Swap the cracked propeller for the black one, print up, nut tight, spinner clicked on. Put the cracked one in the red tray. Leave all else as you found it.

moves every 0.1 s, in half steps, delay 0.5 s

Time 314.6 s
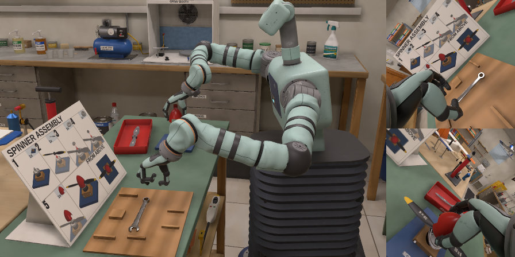C521 R482637642500600500402500520049t513507604i520568606m505568605e514585710 L470641509500600500599500484014t514479591i514442592m505464562e565616496

R501504498500502500500
R500508498500506500500
R499514496500508500500
R499518496500508500500t502513499i498494499
R500520498500506500500
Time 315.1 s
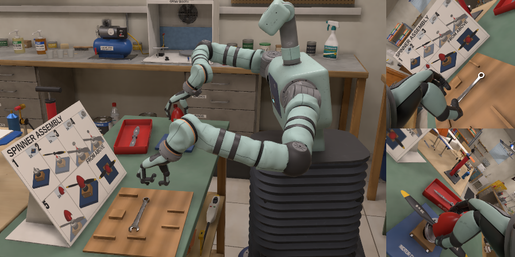C521 R483638643500600500402500520049t513507604i520568606m505568605e515585711 L470641509500600500599500484014t514479591i514442592m505464562e565616496

R501518498
R503518497
R503516497
R503514497
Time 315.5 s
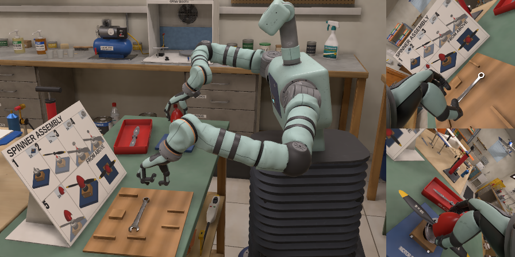C521 R482640643500600500403500524049t513507604i520568606m505568605e514586710 L470641509500600500599500484014t514479591i514442592m505464562e565616496

R503514497
R503512497
R501508498t499513499
R501508498
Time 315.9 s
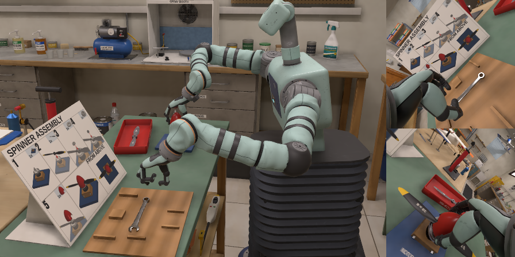C521 R482644643500600500403500526049t514507604i519568605m505568605e514588709 L470641509500600500599500484014t514479591i514442592m505464562e565616496

R503508497
R503510497
R503510497 L503504497
R501510498
